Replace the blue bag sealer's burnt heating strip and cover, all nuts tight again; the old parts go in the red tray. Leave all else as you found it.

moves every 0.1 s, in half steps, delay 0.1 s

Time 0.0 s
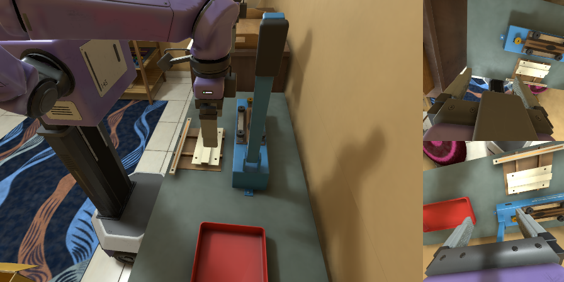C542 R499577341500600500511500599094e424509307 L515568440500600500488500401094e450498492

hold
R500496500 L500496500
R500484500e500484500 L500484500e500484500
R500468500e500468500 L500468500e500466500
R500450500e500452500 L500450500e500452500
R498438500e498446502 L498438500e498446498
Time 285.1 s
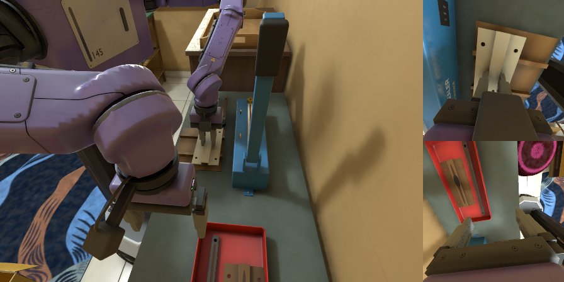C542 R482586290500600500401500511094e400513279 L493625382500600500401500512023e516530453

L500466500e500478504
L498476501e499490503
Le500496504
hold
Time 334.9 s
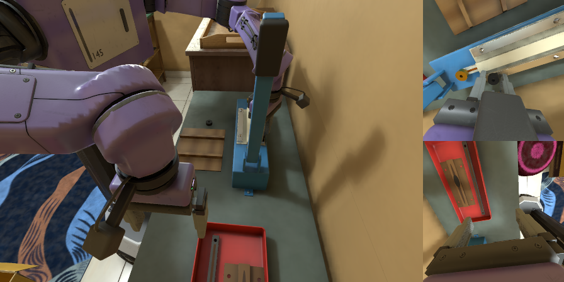C542 R482586290500600500401500511094e400513279 L534608371500600500562500579033e515542452

L472452532500464500500e508470543
L446468556500428500500e509468564
L427484578500404500500e506466584
L418494587500392500500e500470590
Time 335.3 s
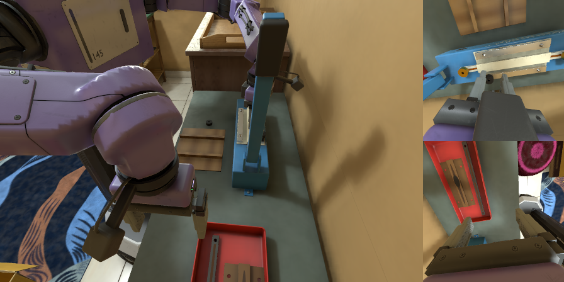C542 R482586290500600500401500511094e400513279 L526602379501600500532500595033e516537462

L417500588501390502500
L417506588501388502500
L417518586501386502500e488476576
L419532585501384502500e484492573
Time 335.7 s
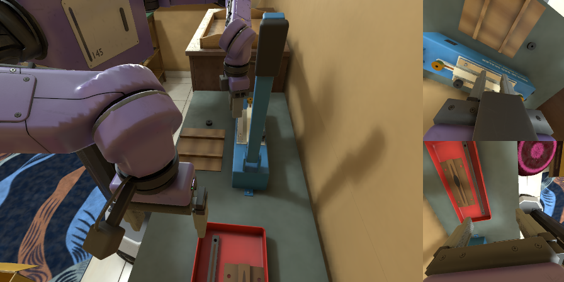C542 R482586290500600500401500511094e400513279 L512602394501600500466501594033e515531477

L425552579501384502500e483508564
L431566573499388503500e482516554
L436574566501394502500e485520543
L444570559501402502500e485524534
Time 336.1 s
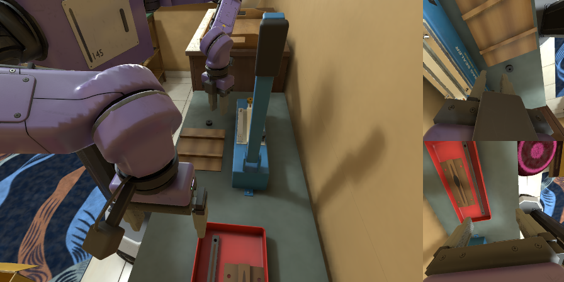C542 R482585290500600500401500511094e400513279 L500613407501600500414501551033e512534487

L455558546501420502500e487524530
L467542535500442500500
L481524520500466500500
L492510509
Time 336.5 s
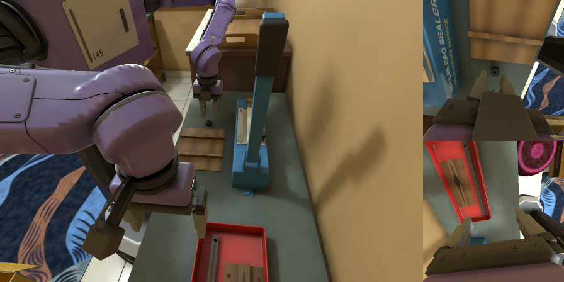C542 R482586290500600500401500511094e400513279 L493621414501600500401501513033e510537491

hold
hold
hold
L500514500
L502528499
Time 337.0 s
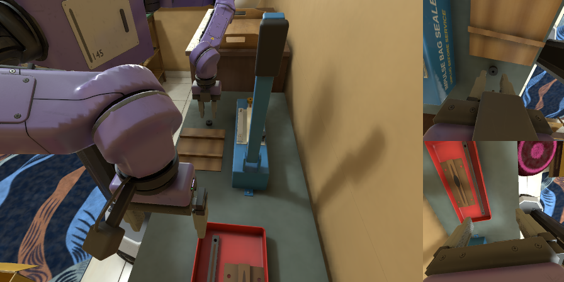C542 R482586290500600500401500511094e400513279 L493622414500600500401500511033e510537491

L500538500
L500538500
L500534500
L500530500
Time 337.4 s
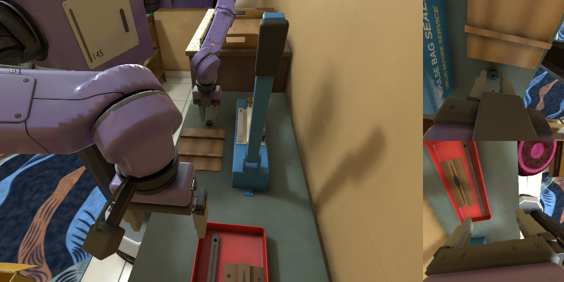C542 R482586290500600500401500511094e400513279 L493628414500600500401500511033e511540489

hold
L500508500
L500502500
hold
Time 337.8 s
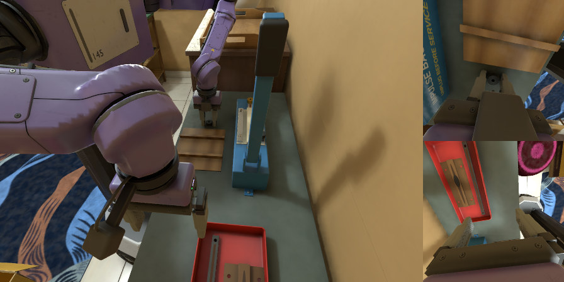C542 R482586290500600500401500511094e400513279 L493631414500600500401500511033e511541489

L500500500500500500486
hold
hold
hold
L500492500500500500495e497504506
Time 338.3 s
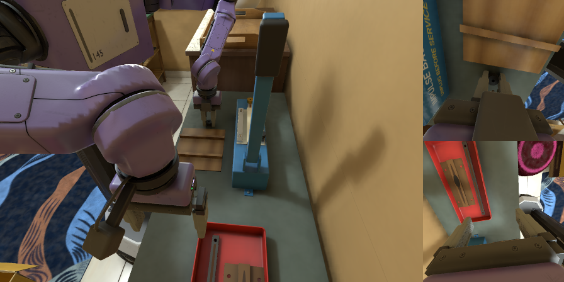C542 R482586290500600500401500511094e400513279 L493631414500600500401500511023e511541488

L500480500
L498470501
L500466500
L500472500
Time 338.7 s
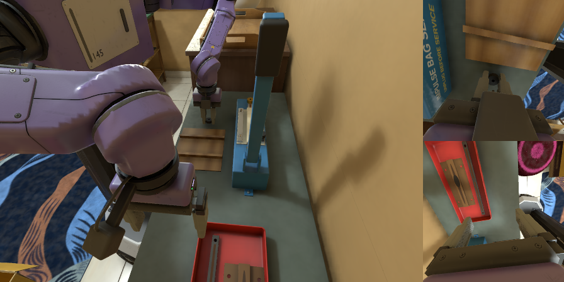C542 R482586290500600500401500511094e400513279 L493627414500600500401500511023e511540490

L500484500
hold
hold
hold
L505478493500488500500
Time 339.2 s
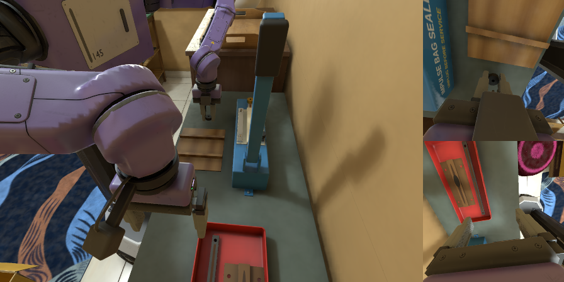C542 R482586290500600500401500511094e400513279 L493625414500600500401500511023e511539490

L511458482500470500500
L522444465500436500500e512474480
L530444451500404500500e516472463
L536446441500384500500e519466452
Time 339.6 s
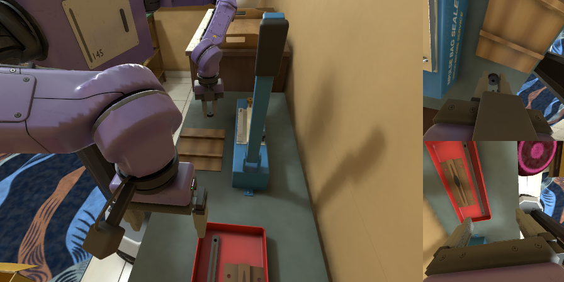C542 R482586290500600500401500511094e400513279 L496617409500600500402500479023e512535487

Re500498500 L538446437500376500500e518460446
L538448437498376501500e515456446
L538450437498376501500e512458447
L539456434500376500500e511458441
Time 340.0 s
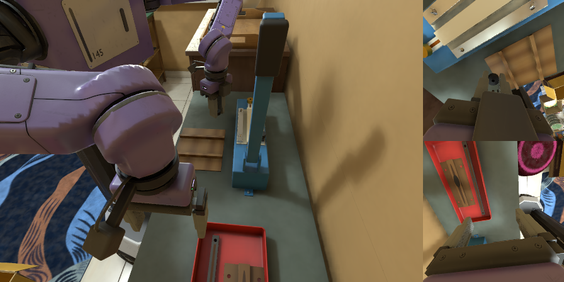C542 R482586290500600500401500511094e400512279 L503607398500600500444500417023e515527477

L541464434500374500500e508462436
L542472428500374500500e506466433
L544482427499374498500e502468430
L546490426499376498500e499474425
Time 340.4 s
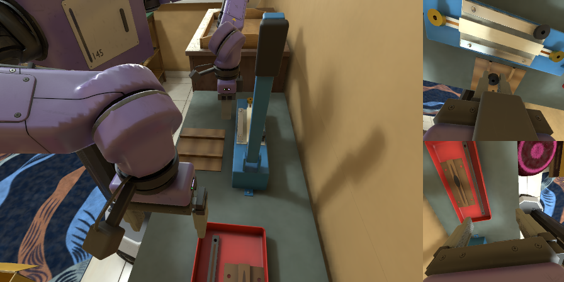C542 R482586290500600500401500511094e400513279 L510602386499600500517501401023e516521465

L547496428499380498500e495476422
L540502436499394498500e493480430
L530508451499416498500e490476437
L517520470499448498500e489476451
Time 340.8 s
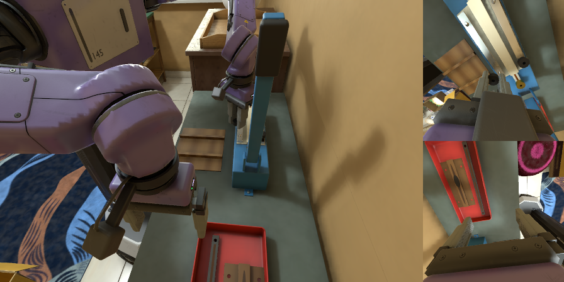C542 R482586290500600500401500511094e400513279 L517602374500600501574501433023e515517452

L508528486e490480466
L504524495e494488481
hold
hold
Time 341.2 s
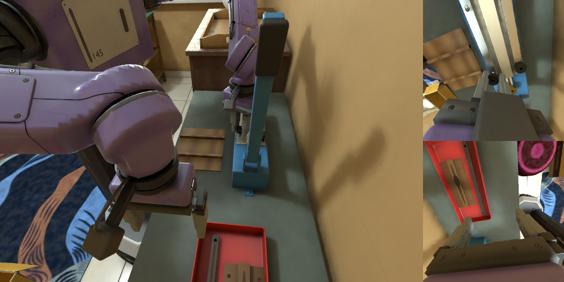C542 R482586290500600500401500511094e400513279 L518606372500600500581500441023e513514447

hold
L499506503
L499510503e497494495
L499514503e496492489
L500512500e495490487
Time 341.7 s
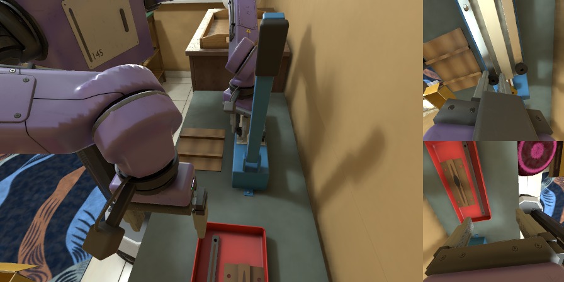C542 R482586290500600500401500511094e400513279 L518608373500600500580500440023e513514447

Le497494495
L500504500500508500500
L500500500500544500500
L500500500500588500500e508522514
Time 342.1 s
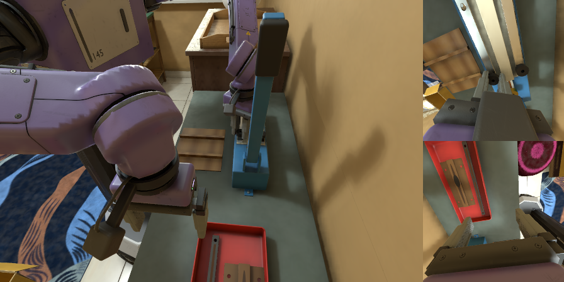C542 R482586290500600500401500511094e400513279 L518609372500600500576500435023e513513446

L500500500500618500500e512536521
L498500501500628500500
L498500501500632500500e510538517
L498500501501632502500
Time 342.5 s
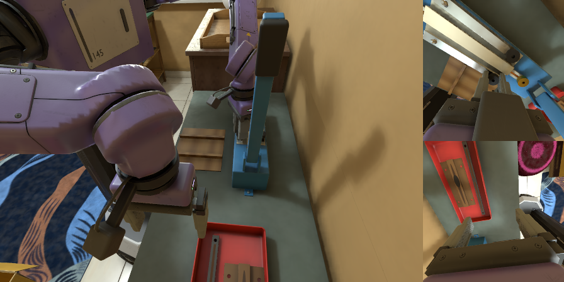C542 R482586290500600500401500511094e400513279 L519609372500600500511500401023e515519449

L498500501501632502500e507540517
L498500501500632500500
L498500501500632500500e504534511
L498500501500632500500e503532510
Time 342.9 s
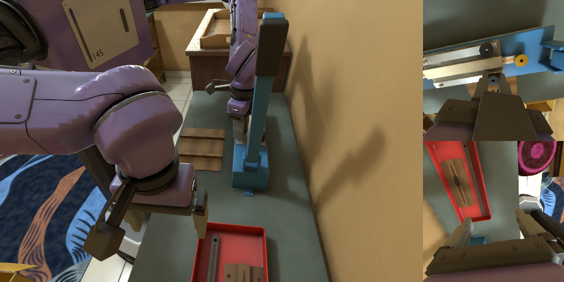C542 R482586290500600500401500511094e400513279 L519609372500600500436500423023e516525451

L499500503500632500500
L499500503500632500500e503532510
L499500503500634500500
L499500503500634500500e500534509
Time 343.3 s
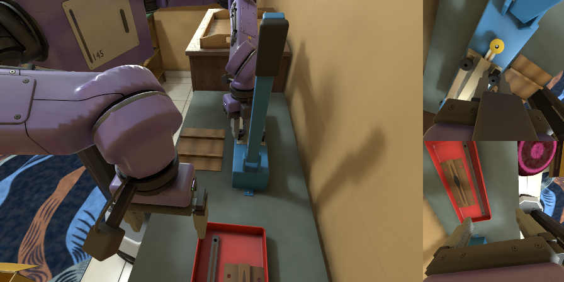C542 R482586290500600500401500511094e400513279 L518609372500600500400500493023e516531453

L499500503500632500500
L499500503500632500500e499532510
L499500503500632500500
L501500502499632498500e498532508
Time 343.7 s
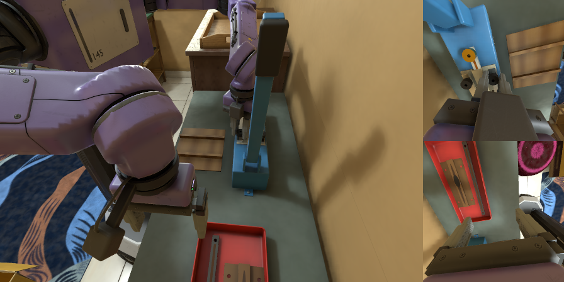C542 R482586290500600500401500511094e400513279 L518609372500600500426500567023e516536454

L501500502499632498500
L501500502500632500500e497530506
L501500502500632500500
L501500502500632500500e496528509
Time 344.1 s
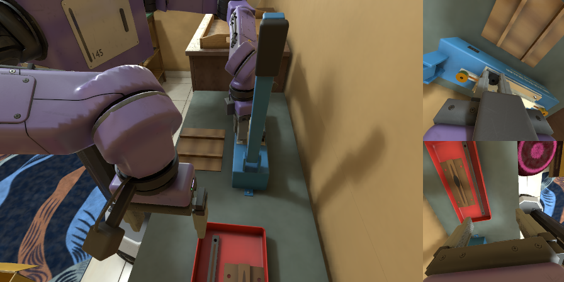C542 R482586290500600500401500511094e400513279 L518609372500600500497500600023e516541455

L501500502500632500500
L500500500498632501500e496526505
L500500500498634501500
L500500500498626501500e495526503
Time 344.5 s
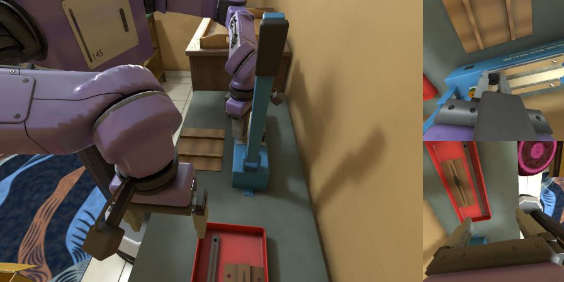C542 R482586290500600500401500511094e400513279 L518609372500600500570500571023e515545456

L500500500498588501500
hold
L500500500500514500500
hold
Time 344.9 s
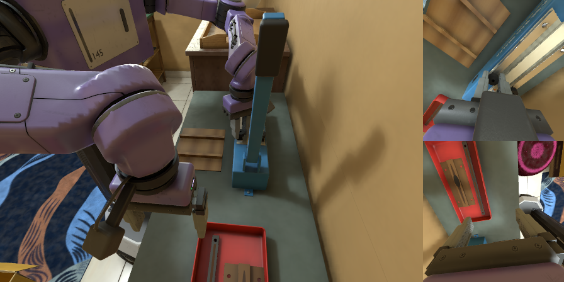C542 R482586290500600500401500511094e400513279 L518609373500600500592500539023e514547456

hold
L500500500500454500510
L500500500500410500508e503486501
L500500500500378500500
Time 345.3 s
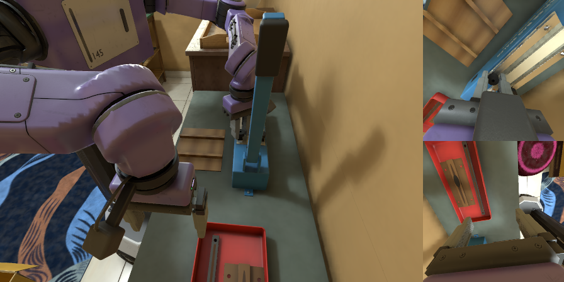C542 R482586290500600500401500511094e400513279 L518609372500600500581500559031e515546456

L500500500500370500500e503482498
L500500500500368500500
L500500500500368500500e503478498
L500498500500368500500
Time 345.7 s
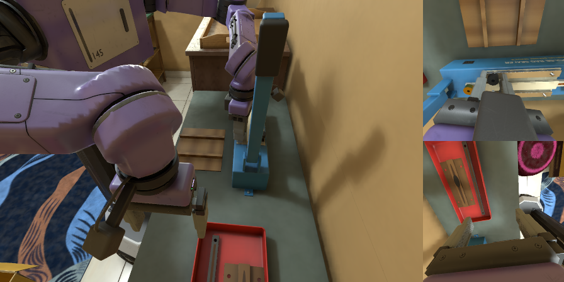C542 R482586290500600500401500511094e400513279 L518609372500600500515500599031e515542455

L500498500500368500500e503476494
L500500500500368500500
L500500500500368500500e502478499
L500500500500368500500
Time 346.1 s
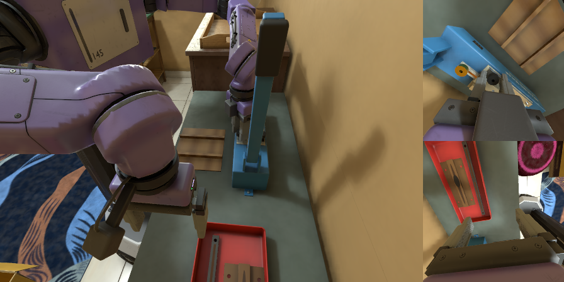C542 R482586290500600500401500511094e400513279 L519609372500600500439500579031e516537455

L498500501500366500500e502476495
L501500502500366500500
L500498500500368500500e501472493
L500498500500368500500e501474493
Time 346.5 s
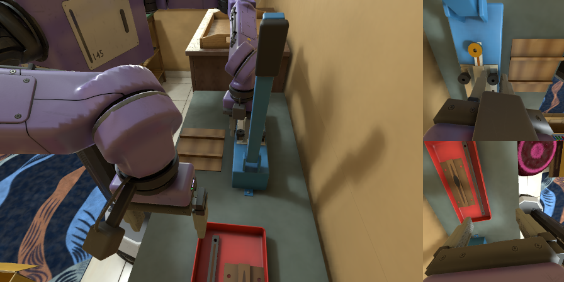C542 R482586290500600500401500511094e400513279 L518609372500600500401500510031e516532453

L500498500501368502500
L500500500500368500500e499474494
L500500500500368500500
L500500500500368500500e497470490
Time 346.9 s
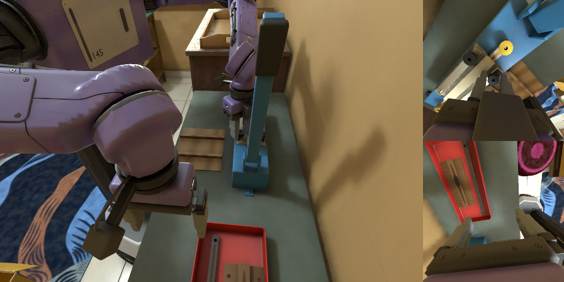C542 R482586290500600500401500511094e400512279 L518609372500600500424500435031e516527452

L501500502500368500500
L500498500500368500500e495468491
L500498500500368500500
L498500501500368500500e493468488
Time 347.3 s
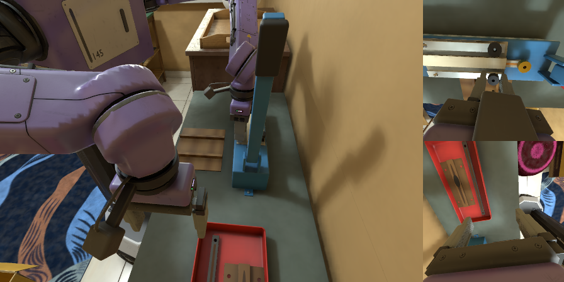C542 R482586290500600500401500511094e400513279 L518609372500600500494500400031e515521449

L500500500500368500500
L500500500500368500500e490466483
L500498500500382500487
L501498502500456500500
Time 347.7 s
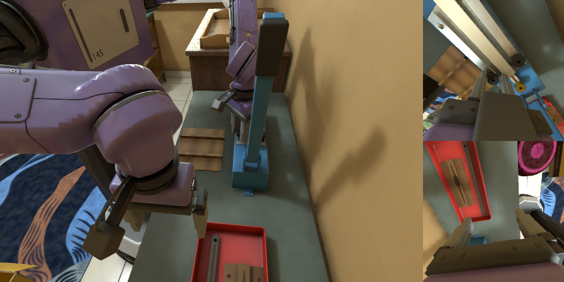C542 R482586290500600500401500511094e400513279 L518609372500600500567500425031e513515446

L500498500500542500500
L500500500500606500500e509526516
L500502500500628500500
L501502502498632501500e511538519
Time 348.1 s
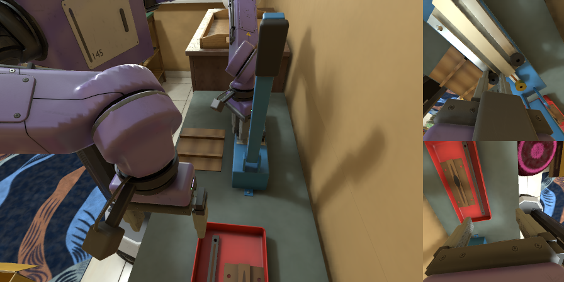C542 R482586290500600500401500511094e400513279 L518609372500600500531500405023e514517447

L501502502498632501500e509538520
L501500502500632500500e508540518
L501500502500632500500
L500500500500632500500e505536513
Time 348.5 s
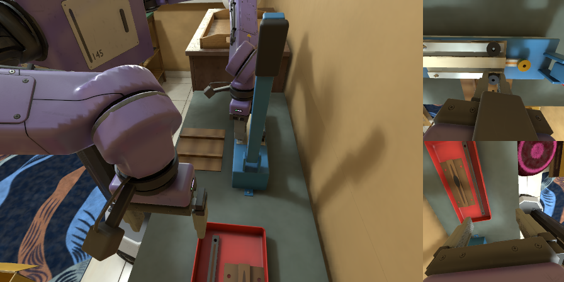C542 R482586290500600500401500511094e400513279 L518609372500600500453500412023e515523451

L500500500500632500500
L500500500500632500500e503534514
L500500500500632500500
L500500500500632500500e501532511
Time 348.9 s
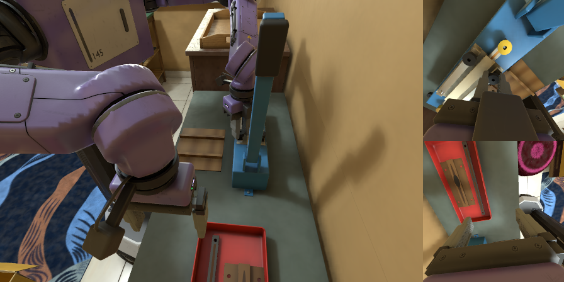C542 R482586290500600500401500511094e400513279 L518609372500600500404500473023e516529452

L500500500500632500500
L500500500500634500500e500532512
L500500500500634500500
L500500500498632501500e499532510
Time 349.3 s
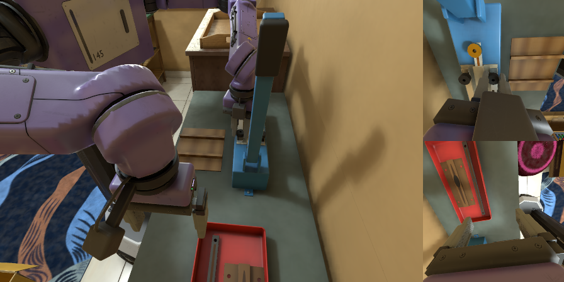C542 R482585290500600500401500511094e400512279 L518609372500600500414500551023e516534454

L500500500500632500500
L498500501500632500500e498532508
L498500501500632500500
L498500501500632500500e497530506
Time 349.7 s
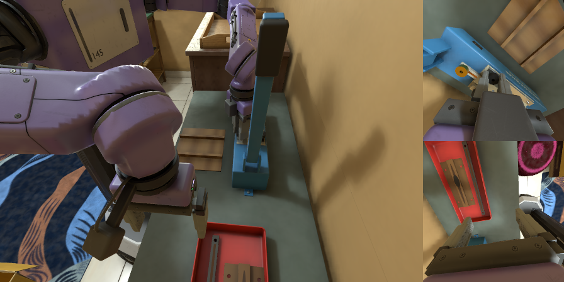C542 R482586290500600500401500511094e400513279 L519609372500600500477500597023e516539455

L498500501500632500500
L498500501500632500500e496528505
L498500501500634500500
L498500501500634500500e495526503
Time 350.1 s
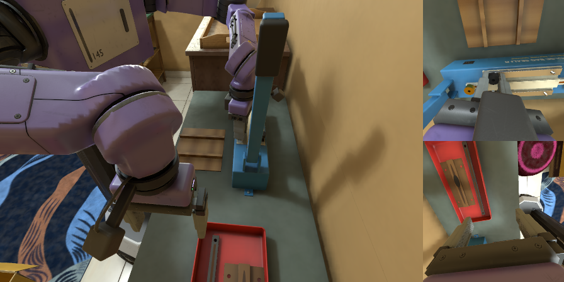C542 R482586290500600500401500511094e400513279 L519609372500600500555500584023e515543456

L498500501500626500500
L498500501500588500500
hold
hold
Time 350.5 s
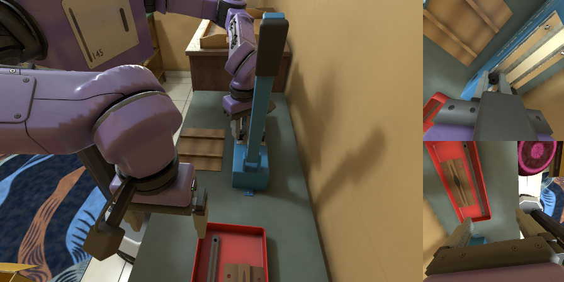C542 R482586290500600500401500511094e400513279 L519609372500600500592500540023e515546456

hold
hold
L498500501501456502510e500500500
L498500501501410502508
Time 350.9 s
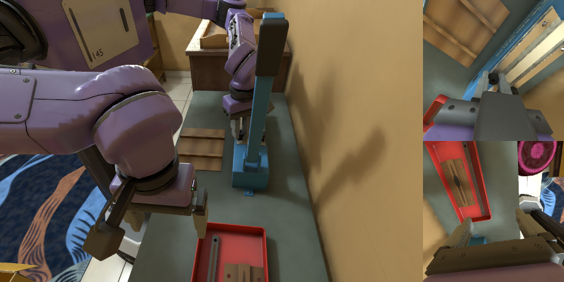C542 R482586290500600500401500511094e400513279 L518609372500600500590500544029e515546456

L498500501500378500500e504482503
L500498500500370500500
L501500502500368500500e504478503
L502500499500366500500
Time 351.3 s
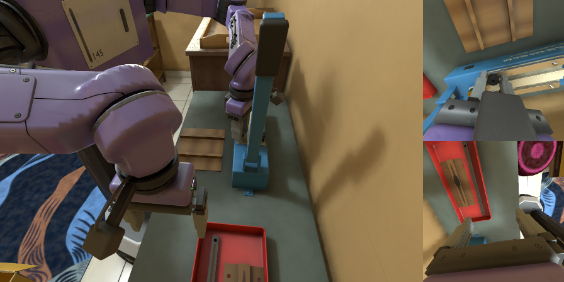C542 R482586290500600500401500511094e400513279 L518609372500600500535500594031e515542455

L500500500500368500500e503480496
L500500500500368500500
L500498500500368500500e503478496
L501500502500368500500
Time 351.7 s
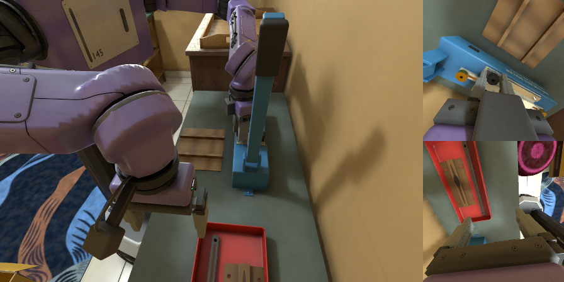C542 R482586290500600500401500511094e400513279 L518609372500600500456500590031e516538455

L500500500500368500500e502476495
L500500500500368500500
L500500500500368500500e501472493
L501498502500368500500e501472493
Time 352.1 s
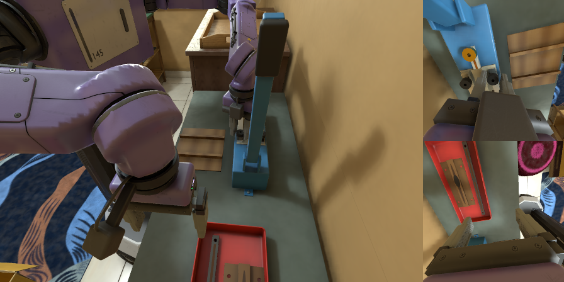C542 R482586290500600500401500511094e400513279 L518609372500600500405500530031e516533454

L500500500500368500500
L500500500500368500500e499472489
L500500500500368500500
L500498500500366500500e498474492
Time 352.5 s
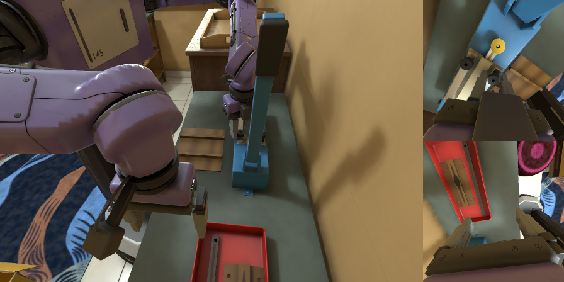C542 R482586290500600500401500511094e400513279 L518609372500600500412500452031e516527452

L500498500498366501500
L500500500498368501500e496470489
L498500501500368500500e494466485
L498500501501368502500
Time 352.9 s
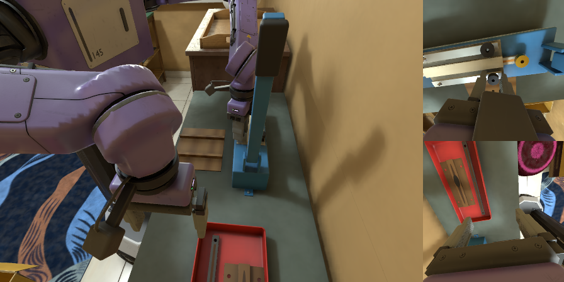C542 R482586290500600500401500511094e400513279 L518609372500600500474500403031e515522450

L500498500500368500500e492466486
L502500499500368500500
L501500502500368500500e491470484
L500500500500382500487
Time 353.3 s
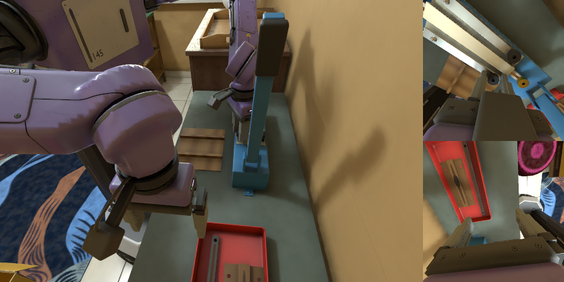C542 R482586290500600500401500511094e400513279 L518609372500600500552500415031e513516447

L500498500500458500500
L500498500500544500500
L500498500500604500500
L500498500500626500500e511534519
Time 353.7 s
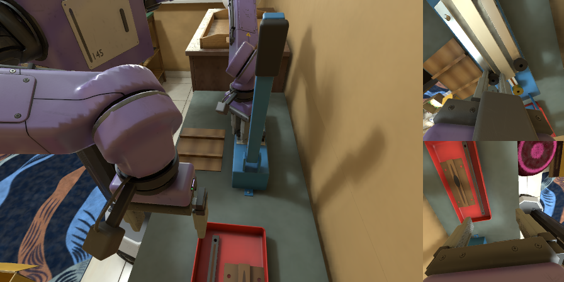C542 R482586290500600500401500511094e400513279 L518609372500600500549500413024e513515446

L500498500500632500500
L500498500498634501500e510536522
L498498501500634500500e508536518
L498498501500632500500
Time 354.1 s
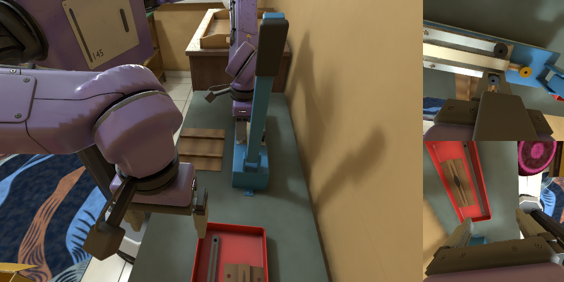C542 R482586290500600500401500511094e400513279 L518609372500600500471500404024e515521449

L498498501500632500500e506538515
L498498501500632500500
L498498501500632500500e504536511
L498498501500632500500
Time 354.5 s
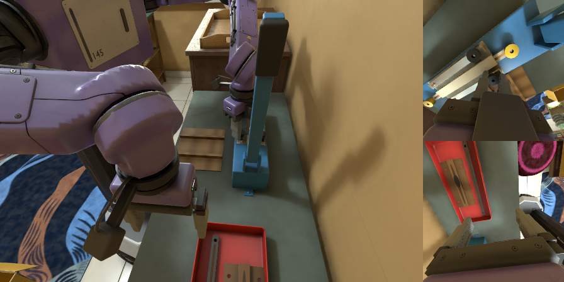C542 R482586290500600500401500511094e400513279 L518609372500600500411500455024e516527452

L498498501500632500500e501532511
L499498503500632500500
L499498503500632500500e500532509
L499498503500632500500
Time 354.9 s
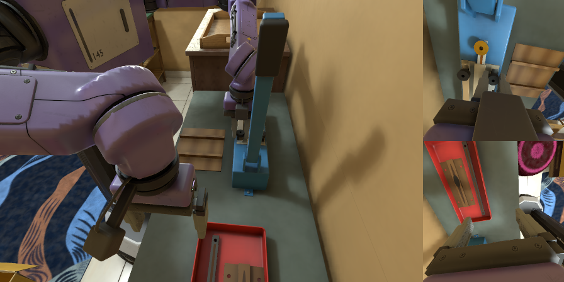C542 R482586290500600500401500511094e400513279 L518609372500600500406500533024e516532454

L501498502500632500500e499530503
L501498502500632500500
L501498502500634500500e498528505
L501498502500632500500
